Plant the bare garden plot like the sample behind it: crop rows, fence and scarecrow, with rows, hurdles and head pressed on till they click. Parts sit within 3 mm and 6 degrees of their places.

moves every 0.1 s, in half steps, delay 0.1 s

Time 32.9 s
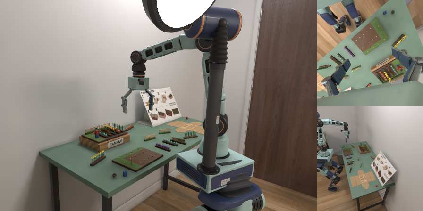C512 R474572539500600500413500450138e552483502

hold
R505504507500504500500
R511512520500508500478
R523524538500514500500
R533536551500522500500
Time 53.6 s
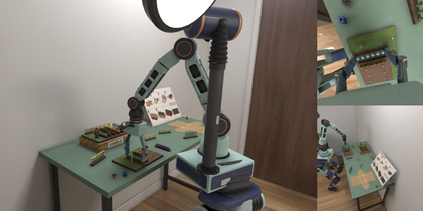C512 R473627520500600500421500561103e527490499

R500520500
R500524500
R500526500
R500528500
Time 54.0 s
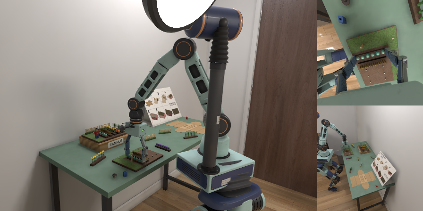C512 R473627520500600500421500561103e526491499

hold
hold
R502514500
R502506500
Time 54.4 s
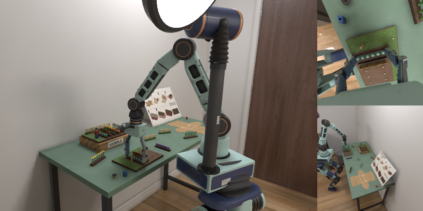C512 R473628520500600500421500561103e526491499

R502502500
R500500500
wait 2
R500502500
R500504500502498500512
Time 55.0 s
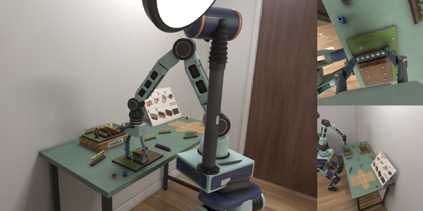C512 R473628520500600500421500561103e526491499

hold
R500502500
hold
hold
hold
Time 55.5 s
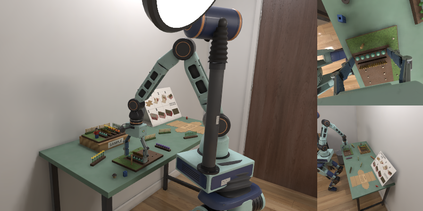C512 R473628520500600501420499560115e526491499

R502478502
R503456505
R514450516500496500500
R526458532500490498500
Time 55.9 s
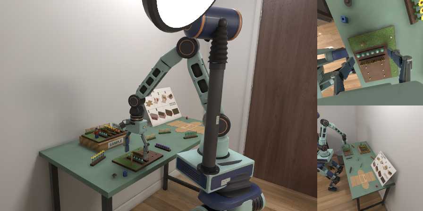C512 R474622521499600501420499560115e530489498

R541466552498484498500
R555474570498478500500
R562486577500474500500
R565494580500474498500
